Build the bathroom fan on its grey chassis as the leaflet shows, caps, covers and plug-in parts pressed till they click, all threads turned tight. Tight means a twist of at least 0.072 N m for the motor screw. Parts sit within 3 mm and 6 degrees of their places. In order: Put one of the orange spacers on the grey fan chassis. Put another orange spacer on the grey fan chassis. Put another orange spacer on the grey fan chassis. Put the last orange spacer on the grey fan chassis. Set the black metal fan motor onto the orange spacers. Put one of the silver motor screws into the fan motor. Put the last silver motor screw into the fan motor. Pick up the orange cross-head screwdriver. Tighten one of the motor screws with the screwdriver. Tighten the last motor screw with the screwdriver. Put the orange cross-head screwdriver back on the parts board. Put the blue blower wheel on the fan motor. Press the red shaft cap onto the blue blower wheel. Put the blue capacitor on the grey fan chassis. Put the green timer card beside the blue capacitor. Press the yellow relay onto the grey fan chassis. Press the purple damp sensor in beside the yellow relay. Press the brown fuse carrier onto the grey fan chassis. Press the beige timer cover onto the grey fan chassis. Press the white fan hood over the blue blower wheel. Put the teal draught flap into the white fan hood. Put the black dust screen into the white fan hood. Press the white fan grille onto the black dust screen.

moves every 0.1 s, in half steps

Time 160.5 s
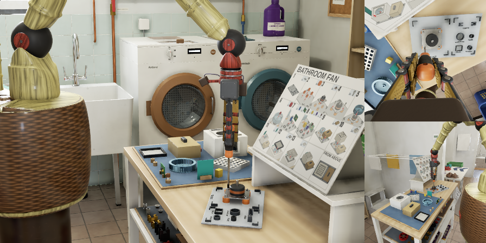C514 R536604628500600501471501404031e458468649

R494502499500616500500
R494502504498616499500
R494502504498616499500
R494502504498616499500
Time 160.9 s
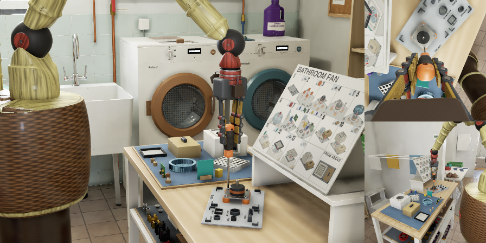C514 R535604628500600500410500456031e458468650

R493502501501616498500
R493502501501616498500
R493502501501618498500
R496502503500618500500
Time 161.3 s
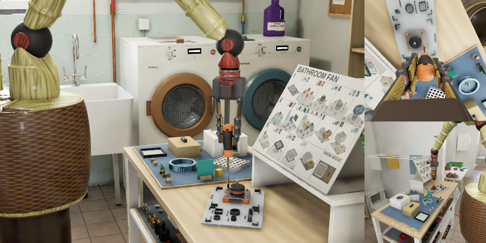C514 R535604628500600501407500537031e457467650

R496502503500616500500
R496502503500616500500
R497502505498608499500
R496502503498570499500
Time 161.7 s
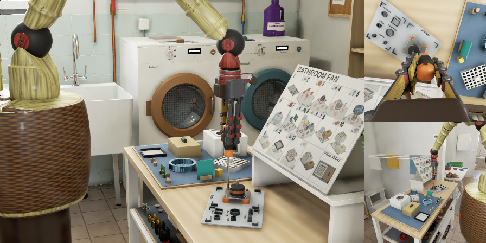C514 R535604629500600500459500591031e457468650

hold
R495502497501506498500
hold
hold
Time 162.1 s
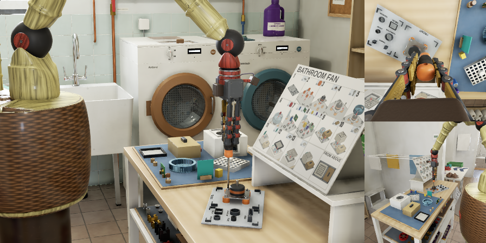C514 R535604629500600501464499593031e457467650

R496494500498502499500
R496488500498494499500
R496488500498456499500
R498490499497412501500
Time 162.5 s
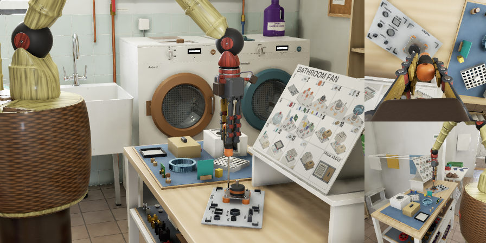C514 R535603629500600500445500584031e456467650

R498494499499390502500
R497494496500386500500
R496496498500386500500
R496496498500386500500
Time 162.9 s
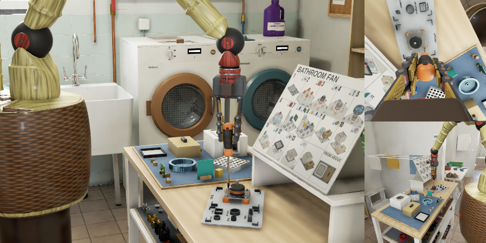C514 R535603628500600500401500517031e457467650

R498496499500386500500
R499496497500386500500
R499496497500386500500
R499496497500386500500
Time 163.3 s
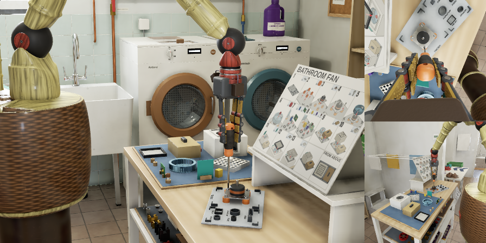C514 R535603628500600500421500439031e457467650

R497494501498386499500
R498494504498384499500
R499496502500384500500
R500496500500386500500
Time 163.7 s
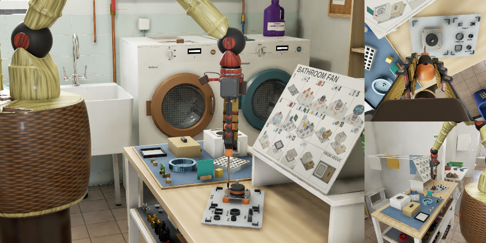C514 R536603628500600500492500400031e457467650

R500496500500386500500
R498496504498386499500
R496496505498386499500
R497496501500386500500
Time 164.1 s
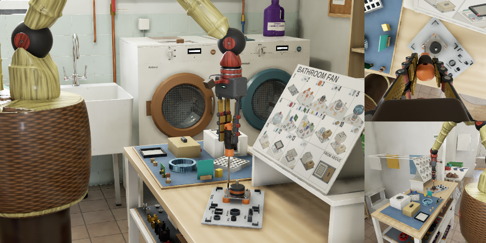C514 R536603628500600500568500427031e457467650

R497494501500384500500
R499496502500384500500
R496496505498386499500
R493496506498386499500
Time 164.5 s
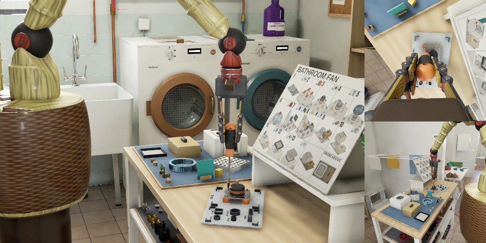C514 R536603629500600500600500501031e457467650

R495494502500386500500
R495496502500392500500
R497504501500432500500
R497510501500480500500
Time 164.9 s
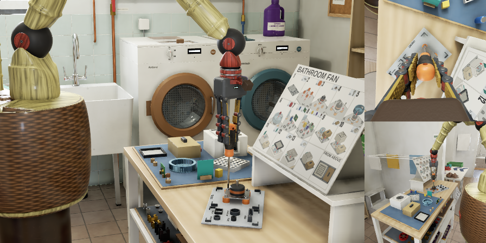C514 R536604629500600500582500558031e457467650

R500506500500542500500
R499504497500588500500
R498504499498612499500
R498502499498616499500
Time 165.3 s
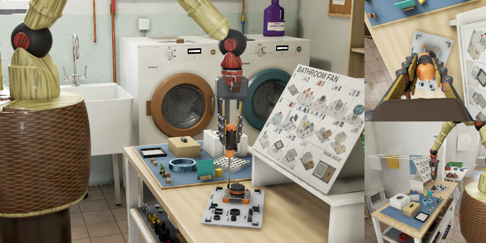C514 R536604629499600500600501500031e458468650

R497502496500616500500
R495502496501616498500
R494502495501616498500
R496502500498616499500
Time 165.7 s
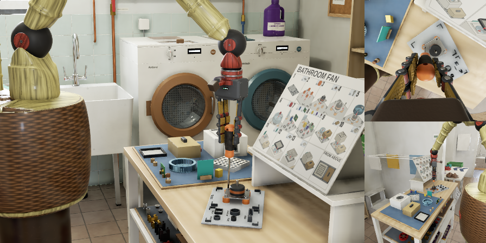C514 R536604628500600501568500427031e458468650

R495502497500616500500
R495502497500616500500
R493502497501616498500
R495502497500616500500
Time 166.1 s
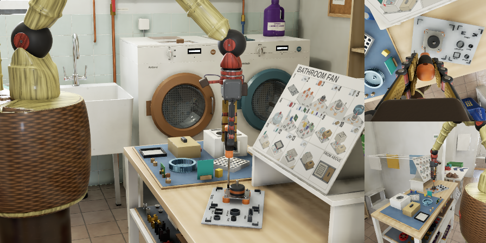C514 R536604628500600500492500400031e458468649

R494502499500616500500
R495502502498616499500
R492502503498616499500
R490502502499618497500
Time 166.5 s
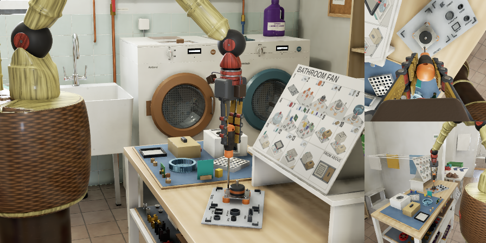C514 R535604628499600500421500438031e458468650

R494502499501618498500
R497502501500616500500
R496502503500616500500
R496502505498616499500
